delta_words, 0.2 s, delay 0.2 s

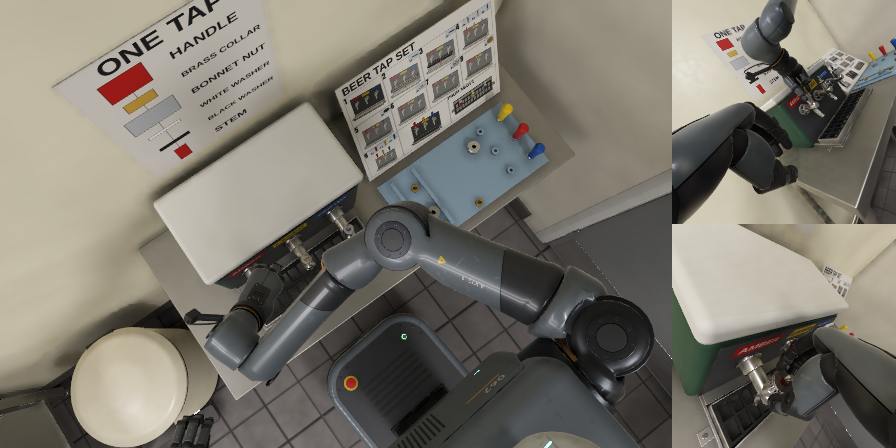R -149 1120 83, 0 100 0, 42 0 91, 32, tips 17 21 124, 26 70 125, 6 70 124, -13 42 57. L -259 1130 -201, 6 84 53, -6 54 -84, 22, tips 17 -27 123, 25 -66 124, 6 -66 125, -14 -66 121. Base. Camera 2107, 0 98 19, 100 0 0

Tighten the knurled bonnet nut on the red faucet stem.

R left 2 tipaway 0 close 1t500501500i500500500m500501500r500498509 L right 0 open 1t500501500i500500500m500500500r500500500 B500500500
